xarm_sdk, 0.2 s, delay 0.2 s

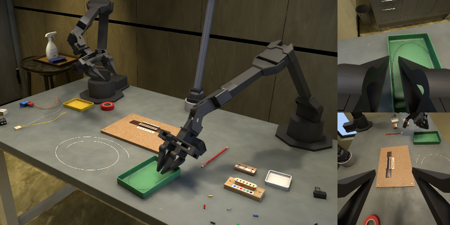R 304 -257 207, 5 77 -63, 99 -13 -8, 66. L 579 101 57, 64 -28 -72, -43 -90 -3, 16. Camera 1311 433 607, -84 -36 -41, -41 91 3
right.set_servo_cartesian([304.3, -257.4, 207.3, -173.0, -50.5, 77.1])
right.set_gripper_position(850)
left.set_servo_cartesian([578.8, 101.4, 56.7, -178.0, -44.0, -26.6])
left.set_gripper_position(206)

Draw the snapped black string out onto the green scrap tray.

right.set_servo_cartesian([304.3, -257.4, 207.2, -173.0, -50.5, 77.0])
left.set_servo_cartesian([578.1, 102.1, 57.9, -178.0, -44.0, -26.6])
left.set_gripper_position(415)
